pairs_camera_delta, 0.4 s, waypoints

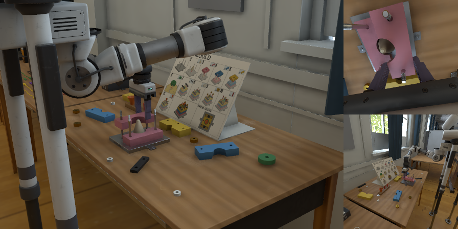R -105 -3 1439, 1 94 34, -58 -27 77, 54. Base. Camera 564, -2 -94 -33

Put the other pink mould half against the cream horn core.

position x=+0 y=+33 z=+11 rotation rx=-0.1 ry=-0.1 rz=-0.4 grip=-10 | base forward=+0 left=+0 turn_left=+0.0
